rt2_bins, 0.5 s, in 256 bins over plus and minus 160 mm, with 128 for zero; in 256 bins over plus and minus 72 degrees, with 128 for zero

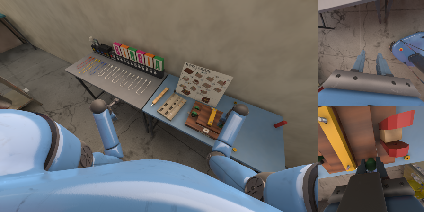R 473 -401 122, -1 0 -100, -37 -93 1, 30. L 382 383 198, 21 11 -97, -58 -79 -22, 34. Base. Camera 99 12 870, 53 8 -84, 16 -99 0

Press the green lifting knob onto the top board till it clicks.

0 131 131 123 128 128 128 254 128 128 128 128 128 128 162 128 128 128
